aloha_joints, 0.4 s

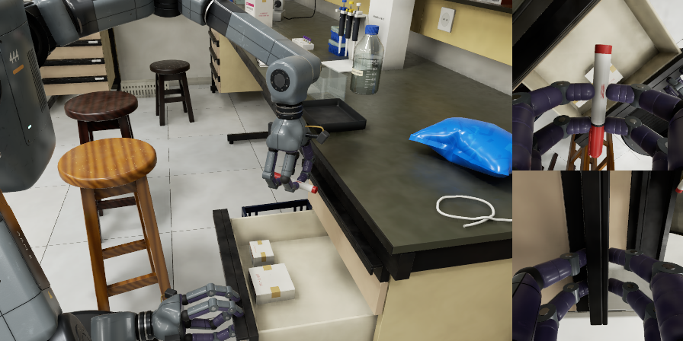R joints 30 38 -114 86 -67 -92 138, 468 -115 112, 100 0 1, -1 0 100, 15, tips 22 -15 174, 22 19 175, -22 19 174, -22 -12 174. L joints 106 31 -122 86 -73 64 -86, 631 57 318, 4 -6 -100, -68 -73 2, 10, tips 22 17 154, 22 -12 154, -22 -15 154, -22 15 154. Torso joints 528. Camera 377 -772 830, 18 86 -48, 98 -20 1
[1.844, 0.543, -2.125, 1.493, -1.275, 1.118, -1.493, 0.06, 0.022, 0.017, 0.154, 0.022, -0.012, 0.154, -0.022, -0.015, 0.154, -0.022, 0.015, 0.154, 0.529, 0.667, -1.991, 1.499, -1.166, -1.613, 2.402, 0.10, 0.022, -0.015, 0.174, 0.022, 0.019, 0.175, -0.022, 0.019, 0.174, -0.022, -0.012, 0.174, 0.528]

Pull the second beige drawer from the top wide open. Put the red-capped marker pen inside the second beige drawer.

[1.695, 0.419, -2.134, 1.395, -1.300, 1.009, -1.535, 0.00, 0.022, 0.004, 0.146, 0.022, 0.009, 0.141, -0.022, 0.008, 0.141, -0.022, -0.008, 0.140, 0.525, 0.666, -1.990, 1.503, -1.159, -1.612, 2.400, 0.01, 0.022, 0.011, 0.160, 0.022, -0.019, 0.154, -0.022, -0.018, 0.154, -0.022, 0.024, 0.153, 0.529]
